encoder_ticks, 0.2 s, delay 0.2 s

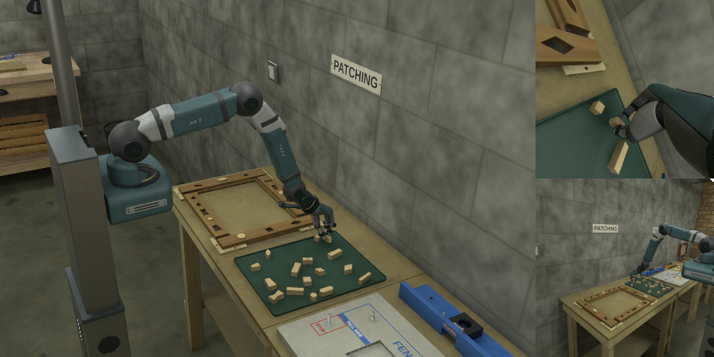R joints 7 70 90 -21 -29, 669 -81 47, 9 -31 -95, 96 27 0, 3, tips 15 34 125, 16 59 126, 6 44 69. Torso joints 862. Base. Camera -255 -1377 1073, 42 78 -46, 88 -47 0
2131,2840,3073,1813,1713,3,15,34,125,16,59,126,6,44,69,862,0,0,2048

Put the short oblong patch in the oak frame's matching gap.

2115,2821,3086,1819,1716,0,15,38,124,17,54,125,6,44,69,862,0,0,2048
